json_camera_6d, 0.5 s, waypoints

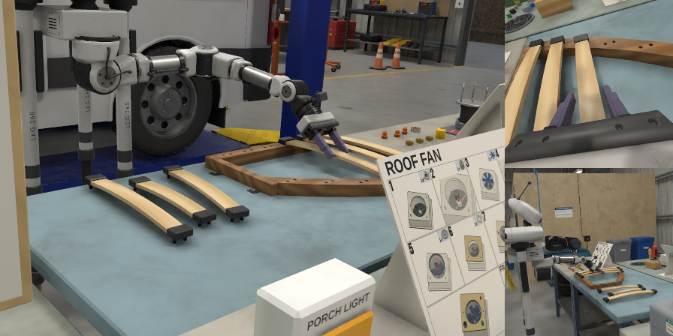R 230 -44 1552, 49 79 -37, -75 16 -65, 52. Base. Camera 479, 6 -95 -31
{"arm": {"position": [0.230, -0.044, 1.552], "rotation": [0.449, -0.596, -0.666, -0.746, 0.160, -0.646], "gripper": 0.052}, "base": [0.000, 0.000, 0.000]}

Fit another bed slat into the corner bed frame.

{"arm": {"position": [0.226, -0.066, 1.539], "rotation": [0.447, -0.594, -0.669, -0.751, 0.157, -0.642], "gripper": 0.052}, "base": [0.000, 0.000, 0.000]}
